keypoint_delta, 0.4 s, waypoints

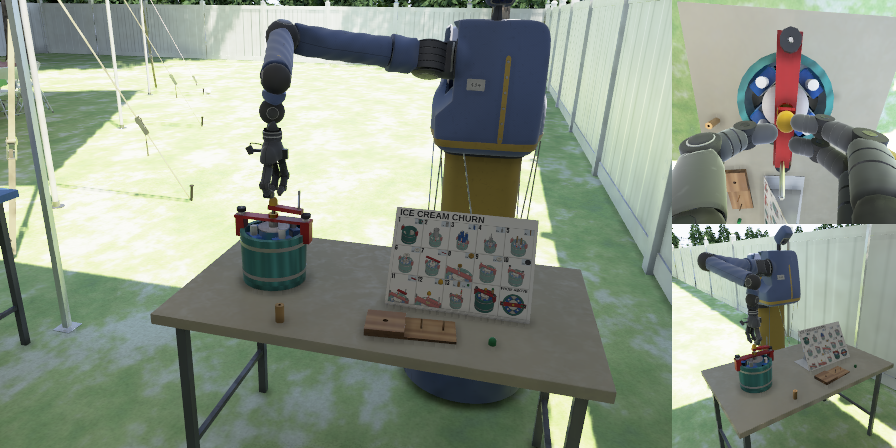R -189 535 1695, -1 100 1, 28 0 96, 13, tips 0 -19 159, 15 17 160, -15 17 160. Base. Camera 822, 0 35 94, 100 -1 0

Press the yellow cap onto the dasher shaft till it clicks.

R500510501503500505499500494t500503500i500497500m500497500 B500500500
